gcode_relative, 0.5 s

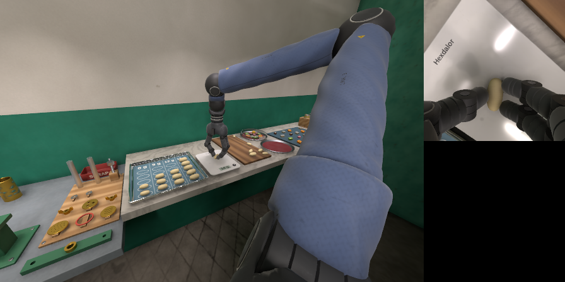R 456 -654 53, 0 0 -100, -99 -13 0, 14, tips 0 -18 176, 15 18 178, -15 17 178. Base. Head -56 22. Camera 104 -85 405, 51 -77 -38, -83 -56 0

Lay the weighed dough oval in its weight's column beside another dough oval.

G91 G1 X57.6 Y69.2 Z23.2 A0.2 B-0.3 C-13.9 S0.0
